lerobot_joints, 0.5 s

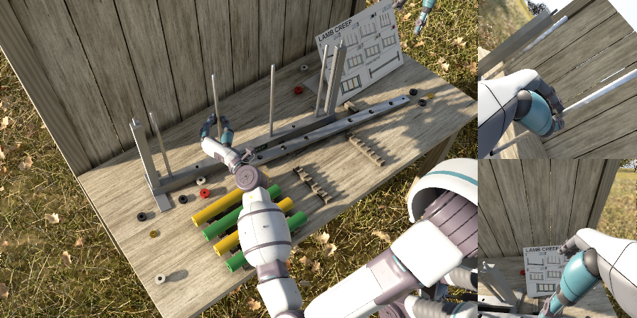R joints 130 86 -85 127 74 -66 79, 638 -362 432, 19 42 -89, 91 -42 0, 119, tips 21 -14 152, 30 130 154, 6 130 154. L joints 40 44 -20 110 -17 -26 152, 821 292 247, 74 -67 0, -67 -74 2, 6, tips 21 -45 153, 33 -71 155, 9 -72 154. Torso joints 421. Base. Camera -1 826 1326, 49 -36 -80, -63 -78 -4
{"right_j1.pos": 129.5, "right_j2.pos": 86.4, "right_j3.pos": -84.7, "right_j4.pos": 127.4, "right_j5.pos": 74.2, "right_j6.pos": -65.8, "right_j7.pos": 79.4, "right_grip.pos": 100, "right_thumb_x.pos": 21.4, "right_thumb_y.pos": -13.7, "right_thumb_z.pos": 151.9, "right_index_x.pos": 29.9, "right_index_y.pos": 129.7, "right_index_z.pos": 153.6, "right_middle_x.pos": 5.8, "right_middle_y.pos": 130.3, "right_middle_z.pos": 154.5, "left_j1.pos": 40.3, "left_j2.pos": 44.3, "left_j3.pos": -19.7, "left_j4.pos": 109.7, "left_j5.pos": -17.0, "left_j6.pos": -26.0, "left_j7.pos": 152.4, "left_grip.pos": 5, "left_thumb_x.pos": 21.0, "left_thumb_y.pos": -44.9, "left_thumb_z.pos": 152.8, "left_index_x.pos": 33.2, "left_index_y.pos": -70.9, "left_index_z.pos": 154.7, "left_middle_x.pos": 8.8, "left_middle_y.pos": -71.8, "left_middle_z.pos": 153.7, "t1.pos": 421.2, "forward.pos": 0.0, "left.pos": 0.0, "turn_left.pos": 0.0}

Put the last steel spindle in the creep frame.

{"right_j1.pos": 129.5, "right_j2.pos": 86.4, "right_j3.pos": -84.7, "right_j4.pos": 127.4, "right_j5.pos": 74.2, "right_j6.pos": -65.8, "right_j7.pos": 79.4, "right_grip.pos": 100, "right_thumb_x.pos": 21.2, "right_thumb_y.pos": -13.5, "right_thumb_z.pos": 151.9, "right_index_x.pos": 30.0, "right_index_y.pos": 129.5, "right_index_z.pos": 153.6, "right_middle_x.pos": 5.7, "right_middle_y.pos": 130.2, "right_middle_z.pos": 154.5, "left_j1.pos": 39.1, "left_j2.pos": 42.4, "left_j3.pos": -17.7, "left_j4.pos": 109.4, "left_j5.pos": -15.2, "left_j6.pos": -25.1, "left_j7.pos": 148.7, "left_grip.pos": 0, "left_thumb_x.pos": 24.6, "left_thumb_y.pos": -63.7, "left_thumb_z.pos": 146.6, "left_index_x.pos": 31.7, "left_index_y.pos": -60.4, "left_index_z.pos": 150.8, "left_middle_x.pos": 8.2, "left_middle_y.pos": -64.1, "left_middle_z.pos": 150.1, "t1.pos": 421.2, "forward.pos": -0.1, "left.pos": -0.2, "turn_left.pos": 0.0}
